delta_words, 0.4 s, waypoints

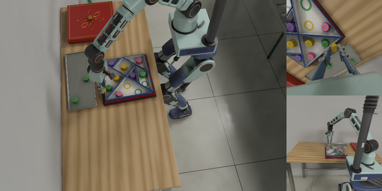R -223 1286 759, -1 100 -1, -25 -1 -97, 27. Base. Camera 1378, -1 88 48, 100 1 0

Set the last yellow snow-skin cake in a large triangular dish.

R right 79 down 1 away 34 ccw 18 tipright 1 close 1 B500500500
